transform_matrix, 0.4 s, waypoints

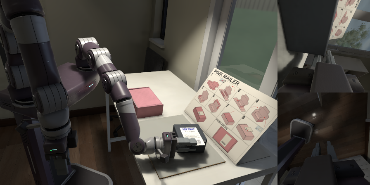R 335 -350 983, 0 0 -100, 50 -87 0, 24. L 671 -13 903, 91 41 0, 0 0 100, 20. Base. Camera 662 -644 1433, -30 83 -46, 93 36 4
right matrix: 0.865 0.502 -0.004 0.335 0.502 -0.865 -0.001 -0.350 -0.004 -0.001 -1.000 0.983; gripper: 0.024
left matrix: -0.415 -0.002 0.910 0.671 0.910 -0.002 0.415 -0.013 0.001 1.000 0.002 0.903; gripper: 0.020
base: 0.000 0.000 0.000

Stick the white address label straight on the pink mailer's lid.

left matrix: -0.414 0.000 0.910 0.671 0.910 -0.002 0.414 -0.014 0.002 1.000 0.001 0.903; gripper: 0.000
base: 0.000 0.000 -0.001
